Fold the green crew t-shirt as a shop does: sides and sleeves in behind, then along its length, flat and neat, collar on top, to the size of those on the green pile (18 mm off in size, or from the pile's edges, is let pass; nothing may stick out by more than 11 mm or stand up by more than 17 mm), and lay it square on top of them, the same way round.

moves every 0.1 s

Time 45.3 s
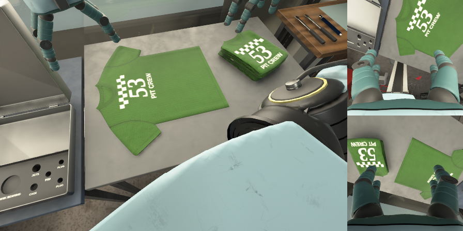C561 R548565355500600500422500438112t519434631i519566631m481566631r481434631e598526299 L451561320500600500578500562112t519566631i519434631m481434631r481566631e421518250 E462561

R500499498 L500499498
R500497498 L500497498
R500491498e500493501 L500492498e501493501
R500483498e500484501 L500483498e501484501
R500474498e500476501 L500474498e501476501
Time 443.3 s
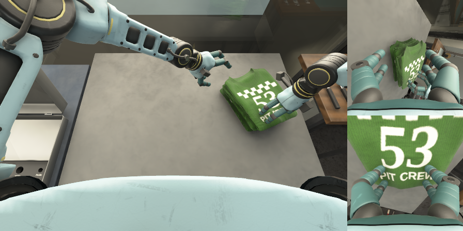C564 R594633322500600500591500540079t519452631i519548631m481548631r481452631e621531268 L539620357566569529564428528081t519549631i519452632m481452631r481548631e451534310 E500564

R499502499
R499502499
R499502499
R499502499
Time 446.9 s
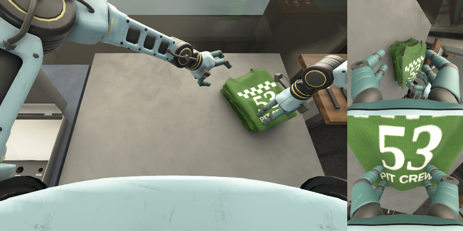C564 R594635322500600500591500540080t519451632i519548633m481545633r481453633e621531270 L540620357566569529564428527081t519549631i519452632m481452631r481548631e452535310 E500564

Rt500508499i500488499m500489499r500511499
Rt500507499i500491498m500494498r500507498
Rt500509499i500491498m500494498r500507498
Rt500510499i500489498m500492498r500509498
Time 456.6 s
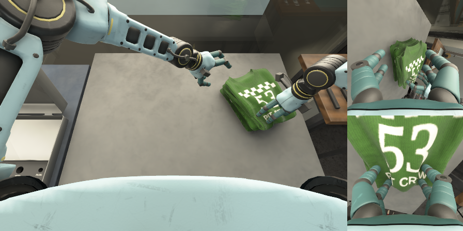C564 R594635322500600500592500540080t519444633i519540635m481537635r481463635e621531269 L539620357566569529564428527081t519549631i519452632m481452631r481548631e451535310 E500564

Rt500501501i500502497m500504497r500497497
R499501499t500501499i500503498m500505498r500495498
Ri500503498m500504498r500496498
Rt500501499i500503499m500503499r500496499
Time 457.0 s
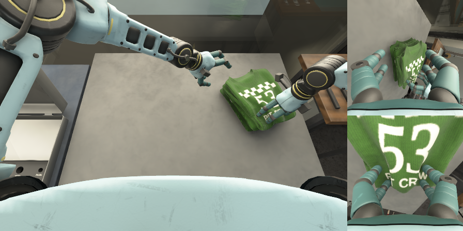C564 R594635322500600500592500540082t519445632i519543632m481542632r481459632e621531269 L540620357566569529564428528081t519549631i519452632m481452631r481548631e452535310 E500564

Rt500501499i500502499m500502499r500498499
hold
hold
Rt500502500
R499500499
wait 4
R499497498
R499494498
R499491499
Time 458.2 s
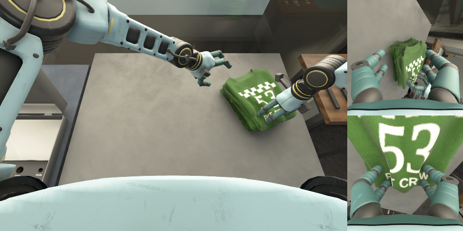C564 R594635322500600500591500540081t519447631i519544631m481543631r481458631e621531269 L540620357566569529564428528081t519549631i519452632m481452631r481548631e452535310 E500564

R500488499
R499486499
R499484499
R499484499t500492500i500517500m500518500r500481500
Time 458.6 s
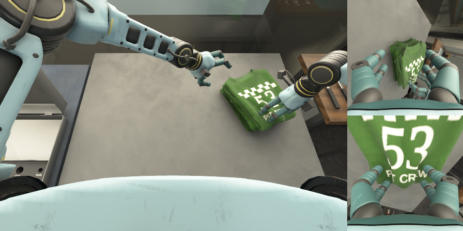C564 R594631322500600500591500540081t519447632i519544631m481543631r481458631e622531266 L539620357566569529564428528081t519549631i519452632m481452631r481548631e451534309 E500564

R499487498t500480496i500529496m500530496r500469496
R499491499t500479493i500529493m500530493r500470493
Rt500486494
R499498499
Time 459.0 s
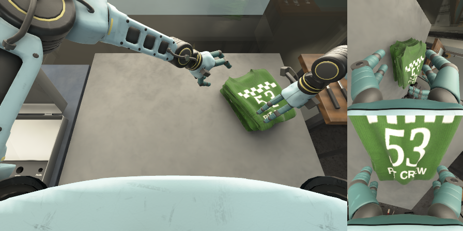C564 R594627322500600500592500540112t519426626i519573627m481573627r481428627e623530265 L539620357566569529564428528081t519549631i519452632m481452631r481548631e451535310 E500564

hold
hold
hold
hold
Le494508502
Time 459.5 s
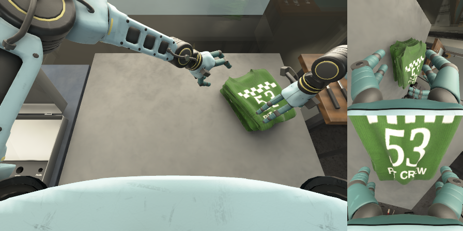C564 R594627322500600500592500540112t519424625i519576625m481576625r481425625e623530265 L539620357566569529564428527081t519549631i519452632m481452631r481548631e451534310 E500564

hold
Le489515504
Le483520504
Le480528505
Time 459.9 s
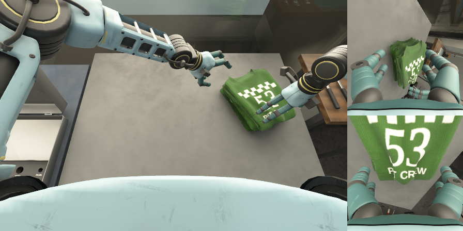C564 R594627322500600500592500540112t519424625i519576625m481576625r481425625e623530265 L540620357566570528564428528081t519549631i519452632m481452631r481548631e448538310 E500564

L499499499500500499500e475536504
Le474543501
Le475550498
L499499499e479555494
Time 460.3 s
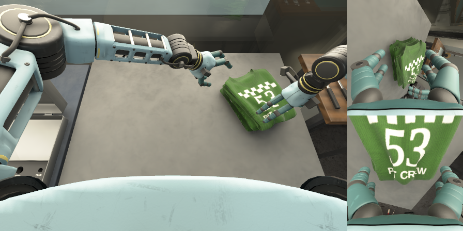C564 R594627322500600500592500540112t519424625i519576625m481576625r481425625e623530264 L540620357566569528564428528081t519549631i519452632m481452631r481548631e440550311 E500564

R500497499t500505503i500495503m500495503r500503502 L498500499500500500500t500496500i500504500m500505500r500496500e485549492
R500494499500501499500 L499499497500499501500e493531494
R501490500t500505503m500495503r500503502 L501499494500499502500t500496500
R502488500t500504503i500496503m500496503r500503503 L503499491t500496500i500504500m500505500r500496500
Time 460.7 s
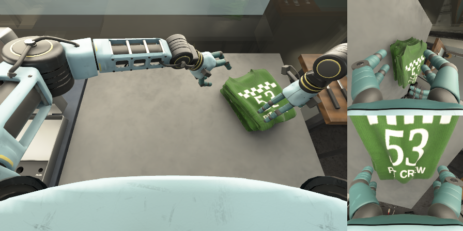C564 R594626322500600500592500540112t519429628i519572628m481571628r481427627e623530264 L540620356565571528565429528073t519544631i519455632m481456631r481544631e437561309 E500564

R504488501t500504502i500496502m500496502r500503502 L505499488t500495500m500505500r500496500
R505489501t500505503i500496503m500495503r500504503 L507499486i500504500m500505500r500496500
R506491502t500506501i500495502m500494502r500506503 L509499483t500495500i500504500m500505500r500496500
R507494502i500495501r500506502 L510499481t500495500i500504500m500505500r500496500
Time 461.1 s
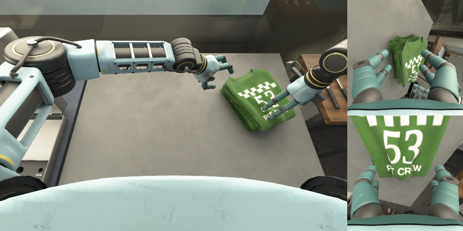C564 R596623323500600500592500540112t519436631i519567631m481565631r481432630e623530262 L542620352565571529565429529063t519539631i519459632m481462631r481540631e437562309 E500564

R507497502t500505500i500494501m500496500r500507501 L512499480t500495500i500504500m500505500r500496500
R507498502t500505500i500494500m500495500 L513499478t500495500i500504500m500505500r500495500
R507498502t500505500i500495500m500495500r500505500 L514499478t500495500i500505500m500505500r500495500
R507498502t500505500i500495500m500495500r500505500 L514499477t500495500m500505500r500495500
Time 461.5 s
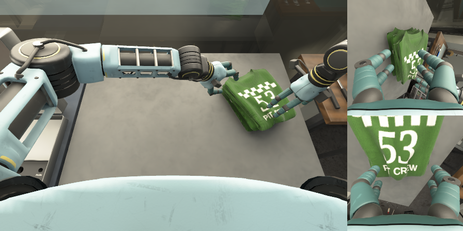C564 R599622324500600500592500540101t519442631i519560631m481560631r481439631e624530262 L547620346565571529565429529052t519532631i519464632m481467631r481535631e439562309 E500564

R507498502t500505500i500495500m500495500r500505500 L515499477t500495500i500505500m500505500r500495500
R507499502t500505500i500495500m500496500r500505500 L515499476t500495500i500505500m500505500r500495500
R508499502t500505500i500495500m500496500r500505500 L515499477t500495500i500505500m500505500r500495500
R508499502t500505500i500495500m500496500r500505500 L515500478t500494500i500505500m500505500r500494500
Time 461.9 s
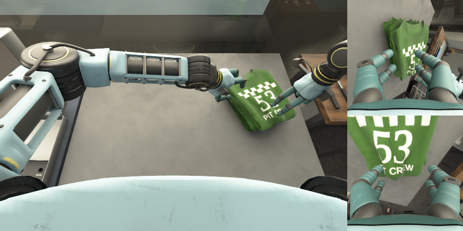C564 R601622326500600500592500540089t519449631i519554631m481554631r481446631e624530262 L552620338565571529565429529041t519526631i519469632m481473631r481529632e442564309 E500564

R507498502t500505500i500495500m500496500r500505500 L515499479t500494500i500506500m500506500r500494500
R506499502t500505500i500495500m500496500r500505500 L514499481t500494500i500506500m500506500r500494500e513501499
R506499502t500505500i500495500m500496500r500505500 L514499482t500494500i500506500m500506500r500494500
R506499502t500505500i500495500m500496500r500505500 L513500483t500494500i500506500m500506500r500494500
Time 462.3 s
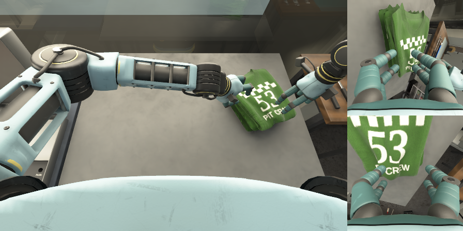C564 R604622327500600500592500539077t519455631i519548631m481550631r481451631e624531262 L557620333565571529565429528027t519518631i519476632m481480631r481522632e446565308 E500564

R505498501t500505500i500495500m500496500r500505500 L513500483t500494500i500507500m500506500r500494500
R504498501t500505500i500495500m500496500r500505500 L513500483t500494500i500507500m500506500r500494500
Rt500505500i500495500m500495500r500505500 L514500483t500494500i500507500m500506500r500494500
R502499500t500505500i500495500m500495500r500505500 L515501484t500494500i500507500m500506500r500494500
